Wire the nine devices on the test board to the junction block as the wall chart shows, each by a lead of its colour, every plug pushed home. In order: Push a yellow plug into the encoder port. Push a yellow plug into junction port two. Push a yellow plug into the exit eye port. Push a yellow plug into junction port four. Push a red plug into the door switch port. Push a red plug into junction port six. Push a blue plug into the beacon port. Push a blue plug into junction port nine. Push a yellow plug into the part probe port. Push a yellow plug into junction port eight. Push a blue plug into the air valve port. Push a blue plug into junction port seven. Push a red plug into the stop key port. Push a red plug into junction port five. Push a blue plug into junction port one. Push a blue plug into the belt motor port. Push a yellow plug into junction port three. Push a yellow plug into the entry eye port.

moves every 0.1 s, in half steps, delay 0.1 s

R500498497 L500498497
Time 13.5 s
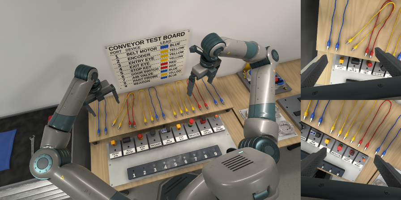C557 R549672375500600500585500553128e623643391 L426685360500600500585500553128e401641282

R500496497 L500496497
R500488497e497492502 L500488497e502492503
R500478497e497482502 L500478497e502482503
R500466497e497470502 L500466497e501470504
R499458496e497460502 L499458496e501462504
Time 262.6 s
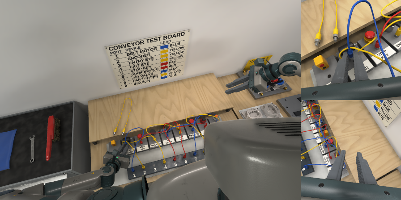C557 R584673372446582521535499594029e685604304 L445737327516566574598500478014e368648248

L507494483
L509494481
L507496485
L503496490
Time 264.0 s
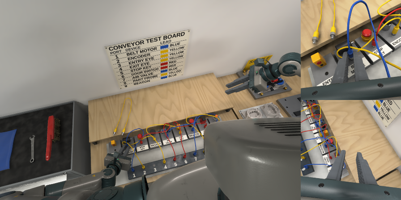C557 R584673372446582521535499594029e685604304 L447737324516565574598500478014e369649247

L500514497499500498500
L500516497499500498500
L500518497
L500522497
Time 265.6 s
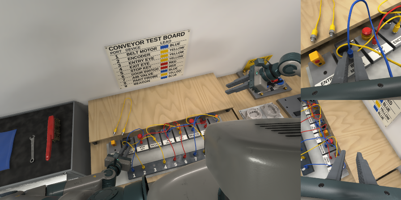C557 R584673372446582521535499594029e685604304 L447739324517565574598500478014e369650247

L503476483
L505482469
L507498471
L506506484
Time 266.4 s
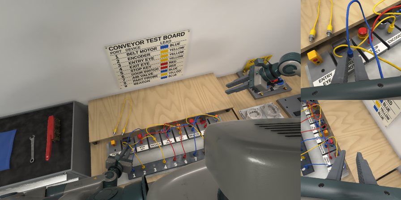C557 R584673372446582521535499594029e685604304 L449737322517566574598500478014e369650246

L491498526
L479500519
L470498506
L468498493
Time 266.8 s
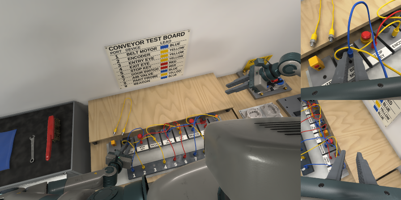C557 R584673372446582521535499594029e685604304 L448737326517566574598500478014e369650249

L475498478
L487500470
L503500469
L513498474
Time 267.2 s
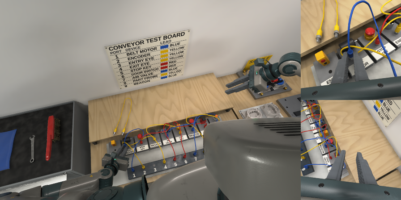C557 R584673372446582521535499594029e685604304 L444737323517566574598500478014e368647245

L517494496
L516490516
L508490521
L504494512
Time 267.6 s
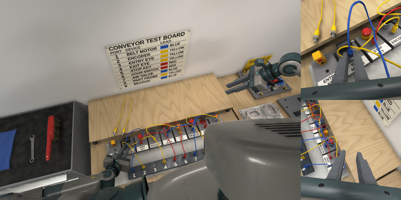C557 R584673372446582521535499594029e685604304 L447736323517566574598500478014e368648246

hold
L500498497500500500500
L500498497
hold
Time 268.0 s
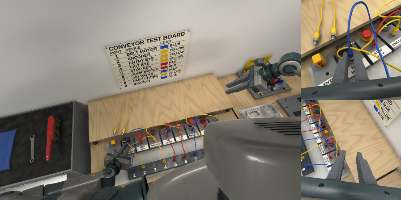C557 R584673372446582521535499594029e685604304 L447736324517566573598500478014e368648247

hold
L500502500
L500506500
L500510497
L500514497
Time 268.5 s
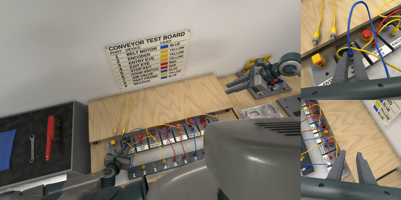C557 R584673372446582521535499594029e685604304 L447737324517566573598500478014e369649247

hold
L499506498
hold
hold
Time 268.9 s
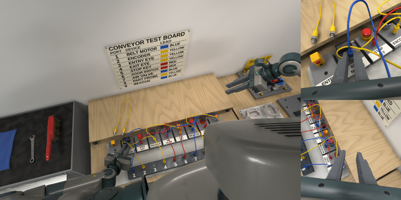C557 R584673372446582521535499594029e685604304 L447738324517566574598500478014e369649247

hold
L499504498
L499508498
L499514498e502504510
L499516498
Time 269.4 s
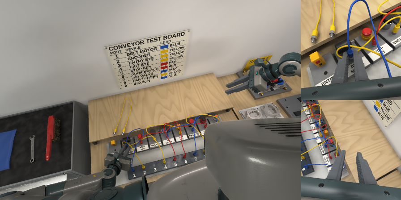C557 R584673372446582521535499594029e685604304 L447739324517565574598500478014e369650247

L499518498
L499522498
L499526498
hold
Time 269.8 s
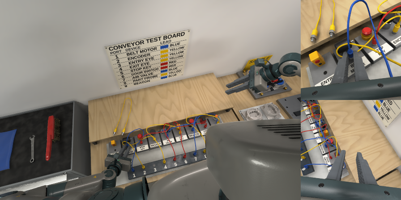C557 R584673371446582521535499594029e684604304 L447739324517564575598500478014e369650247

hold
L498520497
L498516497
L498510497
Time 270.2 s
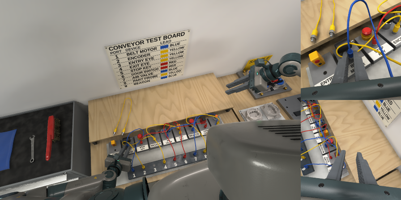C557 R584673372446582521535499594029e684604304 L447739324517563576598500478014e369650247

L498506497
L499504496
hold
hold
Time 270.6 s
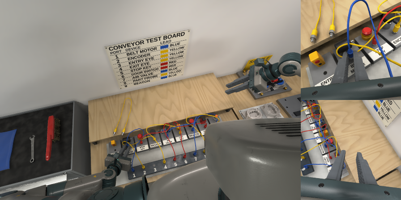C557 R584673372446582521535500594029e684604304 L447739324517565574598500478014e369650247

hold
L499506496496500501515
L499506496496500501509
hold
L499500498500500500500
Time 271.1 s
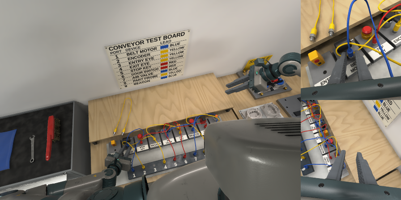C557 R584673372446582521535499594029e685604304 L447740324516566573598500478023e369650248

L499498498498500501500
L499498496488500504500
L499498491473500507500
L499498491461500508500
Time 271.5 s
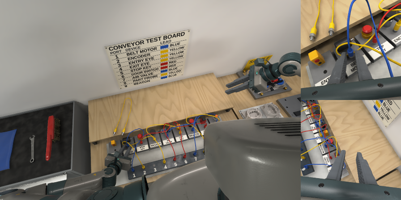C557 R584673372446582521535499594029e685604304 L447740324515571569598500478023e369649250

L500500493457500508500
L500500493457500508500
L500500493458500510500e505476580
L500500493458500510500
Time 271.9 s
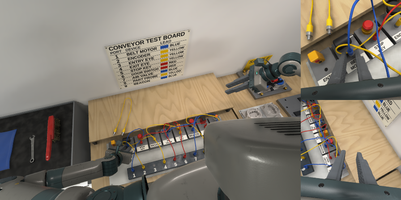C557 R584673372446582521535499594029e685604304 L447740323512585552598500478023e368646258

L500502493456500511500
L498502494455500509500
L498502494455500509500
L498502494457500508500
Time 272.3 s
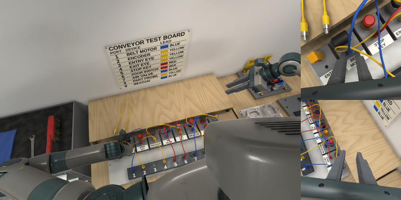C557 R584673372446582521535499594029e685604304 L446740322506597525598500478023e371641275

L498504494458500510500
L498504494458500510500
L500502493460500509500
L499500496470500506500
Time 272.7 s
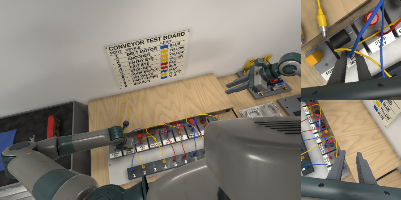C557 R584673372446582521535499594029e685604304 L446741321501600503598500478023e374640285

hold
hold
hold
hold
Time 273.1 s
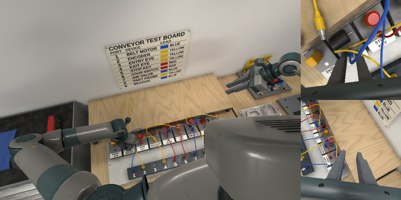C557 R584673372446582521535499594029e685604304 L446741321499600493598500478023e377639291

hold
L499502498
L500506497503500500500
L500508497
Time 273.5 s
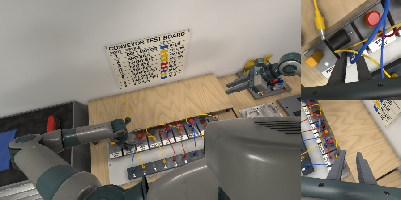C557 R584673372446582521535499594029e685604304 L446742321499600494598500478023e378639291

L500506500e503500508
L501504504
L501500509
L504498512
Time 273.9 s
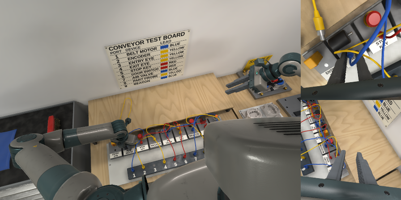C557 R584673372446582521535499594029e685604304 L446743322498600494598500478023e378640292

L504498512500500500497
L502500510500500500509
hold
hold
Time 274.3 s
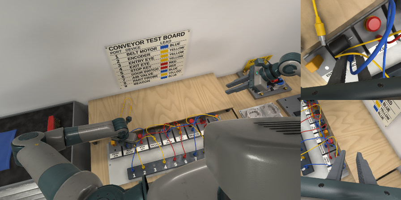C557 R584673372446582521535499594029e685604304 L447743324498600494598500478022e379640294

L500498500
L500498500500500500490
L499498498500500500490
L499500498500500500490
L499500498500500500493
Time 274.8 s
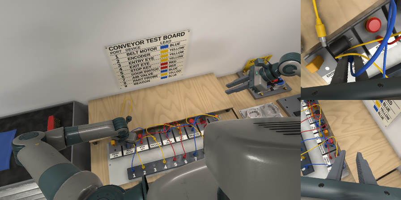C557 R584673372446582521535499594029e685604304 L447743324498600494598501478015e379640294

L500500497500500500493
L500500497502500499493
hold
hold
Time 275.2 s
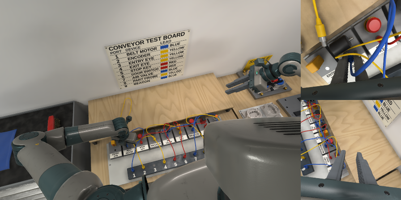C557 R584673372446582521535499594029e685604304 L447743324498600495598501478014e379640294

hold
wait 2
L500500497506500498500
L500500497509500496500
L500504497509500496500
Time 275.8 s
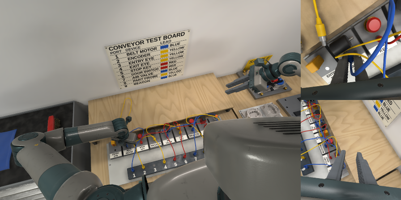C557 R584673372446582521535499594029e685604304 L447743324499600497598501478014e379640293

L502510499
L502512499
hold
L502506499
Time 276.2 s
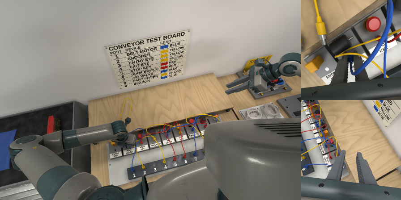C557 R584673372446582521535499594029e685604304 L447743324500600500598500478014e378640291

L502498499
hold
L502496499
hold
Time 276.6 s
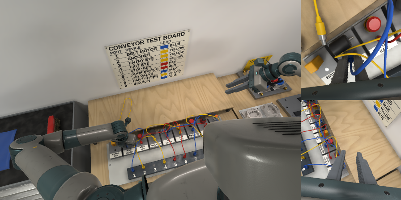C557 R584673372446582521535499594029e685604304 L447744324500600499598500478014e378640291

hold
L502496499500500500514
L502496499500500500507
L502494499
hold
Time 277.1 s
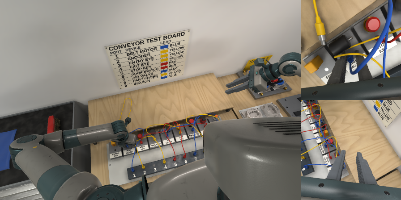C557 R584673372446582521535499594029e685604303 L447743324500600499598500478021e378640291

hold
L497498500502500499500
L498494497
L498488494
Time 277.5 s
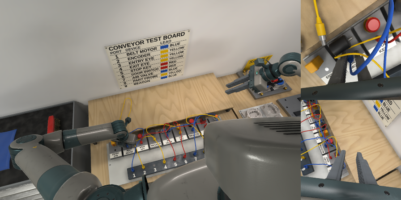C557 R584673372446582521535499594029e685604303 L447743324500600500598500478021e377640291

L499484491
L497488492
hold
hold
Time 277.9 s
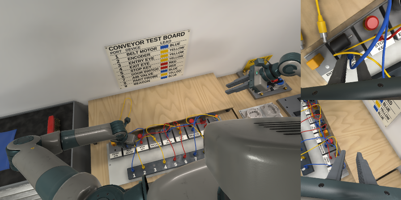C557 R584673372446582521535499594029e685604304 L447741323500600500598500478021e377639290

L500498497500502500479
hold
hold
hold
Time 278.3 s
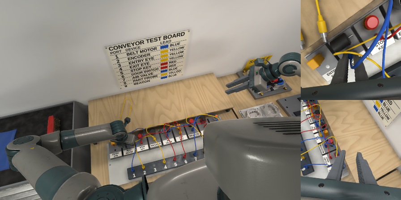C557 R584673372446582521535499594029e685604304 L447741323500600500597500477014e376639290

L500500497
L500504497
L500510497
L500512497
L500514497
L500510497
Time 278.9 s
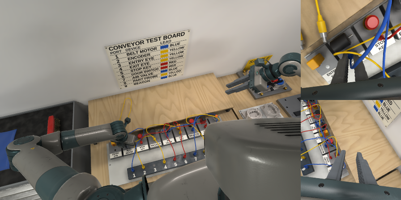C557 R584673372446582521535499594029e685604304 L447741323500600500597500477014e377639290

L500506497
L500502497
L500496497
hold
L500494497
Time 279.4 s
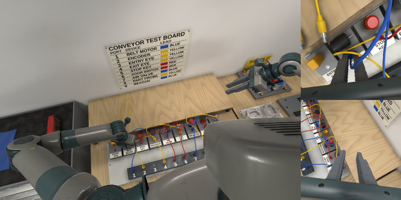C557 R584673372446582521535500594029e685604304 L447741323500600500597500477014e377639290

hold
hold
L500494497502500499515
L500494497502500499508
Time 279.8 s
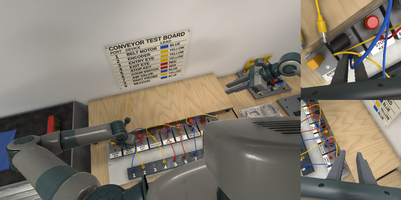C557 R584673372446582521535499594029e685604303 L447741323500600500597500477016e377639290

hold
L499500498
L498500497
L495494486
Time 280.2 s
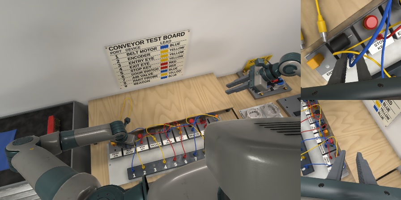C557 R584673372446582521535499594029e685604304 L447740323500600500597500477022e376639289

L494484475
L493470466e487480485
L491452462
L486432466498500501500
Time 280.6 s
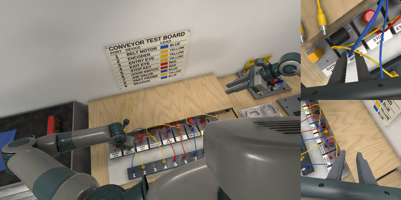C557 R584673372446582521535499594029e685604304 L446736319500600501597500477022e374636286

L478416472494500502508
L470402485490500502500
L464400501485500503500
L460404523481500504500
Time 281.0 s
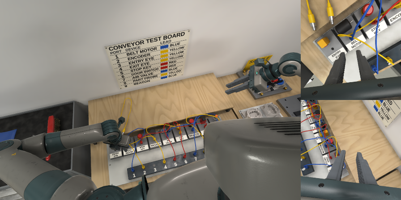C557 R584673372446582521535499594029e685604304 L442722315499600497597500477030e370629283

L463418545479500505500e505438538
L469436571477502506500e519450562
L477458586477504506500
L491484599476506507500
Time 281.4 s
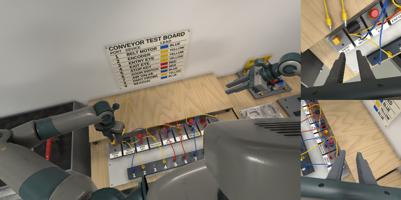C557 R584673372446582521535499594029e685604304 L436709324496599485597500477030e370619287

L505506601477506506500
L520530598477506506500
L530544589480504507500
L538554571482496505500
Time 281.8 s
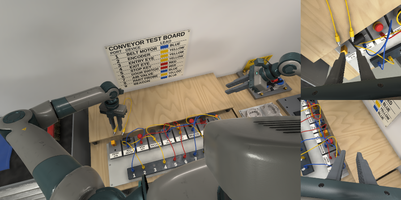C557 R584673372446582521535499594029e685604304 L437711342493595471596499473030e380619305

L537550552488492504500
L526540530494492502500
L515526514
hold
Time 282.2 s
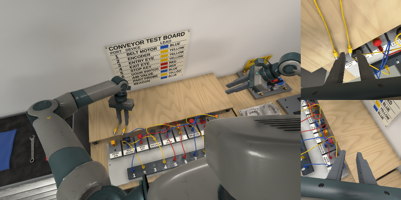C557 R584673372446582521535500594029e685604303 L443719351492592462597499477030e393626318

hold
hold
hold
L494506487495502503500
